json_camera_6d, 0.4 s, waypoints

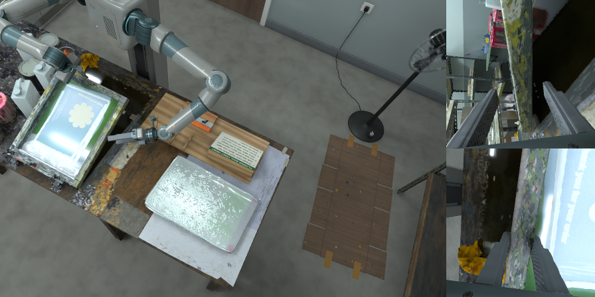R -702 -344 1657, 5 17 99, -45 88 -13, 32. L -521 -41 1590, -98 13 13, 15 15 98, 70. Base. Camera 1579, 11 -45 -88
{"right": {"position": [-0.702, -0.344, 1.657], "rotation": [0.889, 0.442, -0.115, -0.455, 0.881, -0.127], "gripper": 0.032}, "left": {"position": [-0.521, -0.041, 1.590], "rotation": [-0.106, -0.980, 0.167, 0.151, 0.150, 0.977], "gripper": 0.070}, "base": [0.000, 0.000, 0.000]}

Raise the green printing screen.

{"right": {"position": [-0.700, -0.346, 1.652], "rotation": [0.890, 0.440, -0.120, -0.453, 0.882, -0.126], "gripper": 0.023}, "left": {"position": [-0.585, -0.034, 1.599], "rotation": [-0.105, -0.980, 0.168, 0.153, 0.151, 0.977], "gripper": 0.070}, "base": [0.000, 0.000, 0.000]}
